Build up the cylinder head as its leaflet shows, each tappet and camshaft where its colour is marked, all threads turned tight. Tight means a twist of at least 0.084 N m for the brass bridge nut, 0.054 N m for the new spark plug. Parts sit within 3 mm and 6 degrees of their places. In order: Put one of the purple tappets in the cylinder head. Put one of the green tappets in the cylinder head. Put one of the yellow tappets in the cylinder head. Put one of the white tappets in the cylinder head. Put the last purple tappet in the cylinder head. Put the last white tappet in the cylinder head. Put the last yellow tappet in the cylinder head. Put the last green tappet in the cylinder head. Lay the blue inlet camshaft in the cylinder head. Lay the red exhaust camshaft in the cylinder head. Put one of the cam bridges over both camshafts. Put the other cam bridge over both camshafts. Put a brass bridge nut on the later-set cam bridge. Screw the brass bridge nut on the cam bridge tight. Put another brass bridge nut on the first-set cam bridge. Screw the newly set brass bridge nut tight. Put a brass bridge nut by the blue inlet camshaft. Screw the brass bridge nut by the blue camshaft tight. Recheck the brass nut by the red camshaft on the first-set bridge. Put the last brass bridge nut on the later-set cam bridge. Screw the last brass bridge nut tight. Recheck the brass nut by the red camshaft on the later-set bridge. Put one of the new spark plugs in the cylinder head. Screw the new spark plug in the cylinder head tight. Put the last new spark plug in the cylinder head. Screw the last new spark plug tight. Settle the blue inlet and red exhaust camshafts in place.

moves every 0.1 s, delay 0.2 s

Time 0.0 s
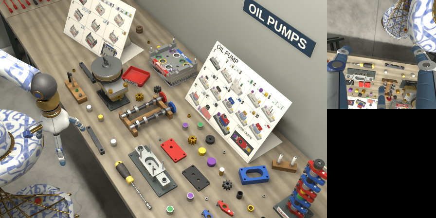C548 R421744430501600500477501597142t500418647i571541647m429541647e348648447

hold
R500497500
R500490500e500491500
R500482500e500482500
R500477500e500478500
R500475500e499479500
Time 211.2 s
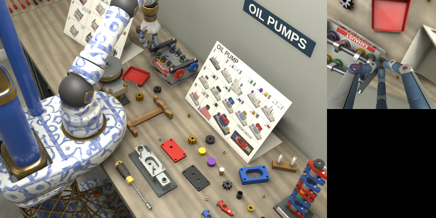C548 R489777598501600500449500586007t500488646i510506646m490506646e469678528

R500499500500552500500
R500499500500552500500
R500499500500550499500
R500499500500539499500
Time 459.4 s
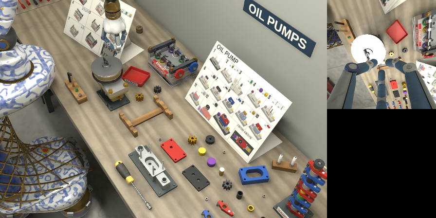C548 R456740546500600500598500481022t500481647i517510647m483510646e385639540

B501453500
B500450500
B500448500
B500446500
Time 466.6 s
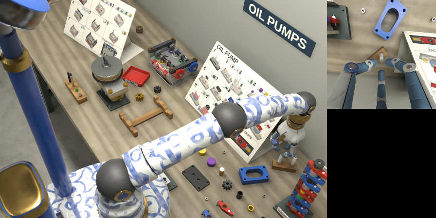C548 R615779449500600500485500599024t500480647i517510647m482510646e547691411

R500515500
R500513500
R500509500
R500506500
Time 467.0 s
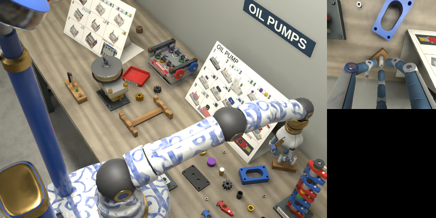C548 R616787450500600500485500599024t500480647i517510647m482510646e549696413

hold
hold
hold
hold
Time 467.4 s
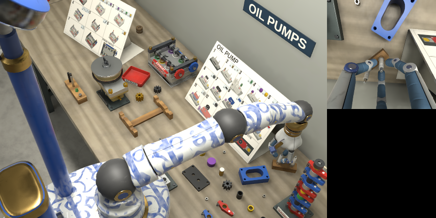C548 R616789450500600500485500599024t500480647i517510647m482510646e549698413

hold
Rt500505500i495498500m504498500
R499500501
Rt500505500i495497500m504498500
Rt500505500i495497500m504497500
Rt500505500i495497500m504498500
Rt500505500i495497500m504497500
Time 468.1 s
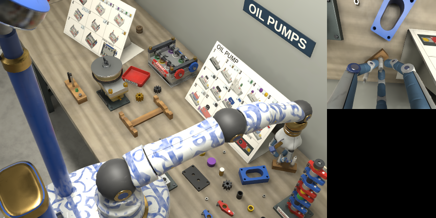C548 R616789450500600500485500599015t500484647i513508647m486508647e549698413

Rt500500499i499499500m505498500
Rt500502499i497498498m501499499
Rt500507497i491494495m507496496
Rt500513494i485492491m512493492
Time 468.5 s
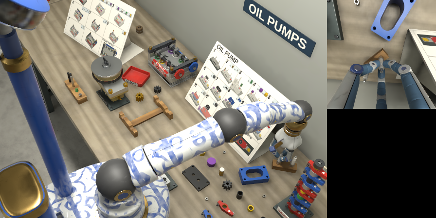C548 R616789450500600500485500599009t500487648i510506648m489506647e549698413

Rt500511495i487492492m511494493
hold
R500498500
R500492500
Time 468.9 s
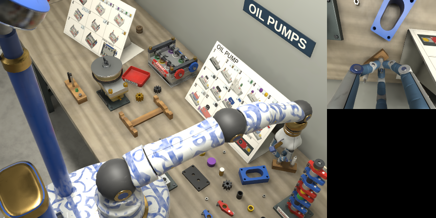C548 R616789450500600500485500599006t500489647i509506647m490506646e549698413

R499484499m511494494
R492475496500497500500
R482470493500493500500
R467471490500484500500
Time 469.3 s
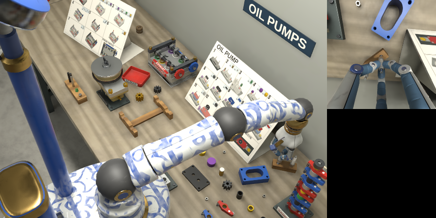C548 R616785450500600500485500599006t500489647i509506647m490506646e548695412

R454475491500474501500t500511494i487491491m513493492
R448479497500466501500t500513493i485490490m514492491
R448482506499461501500t500514493i484489489m516491490
R452484519499459502500
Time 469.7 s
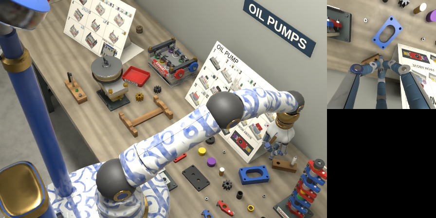C548 R602773447501600501462500592006t500489647i509506647m490506646e541673406

R457486529499460502500
R464489536500466501500
R471491538500474501500
R482493532500484501500t500511494i486490491m513492492
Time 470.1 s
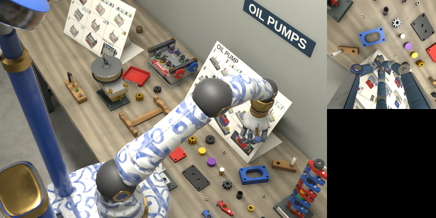C548 R581766454500600500416500554006t500489647i509506647m490506646e533661405

R490496525500493501500t500509495i489492493m510493494
R495498515500498501500
R498499508t500510495
R499499503m511494494
